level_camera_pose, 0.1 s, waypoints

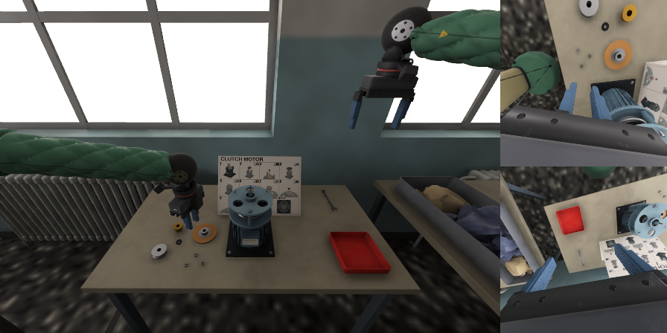R 344 164 511, 0 100 0, -100 0 0, 110. L -193 480 449, 0 100 1, 35 0 94, 26. Base. Head 0 30. Camera 706, 0 51 86, 100 0 0
R586541378500600500400500500110 L452620362500600501535500594026 B500500500 E500500

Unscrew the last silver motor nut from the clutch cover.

L464612365500600500560500580026 E495502
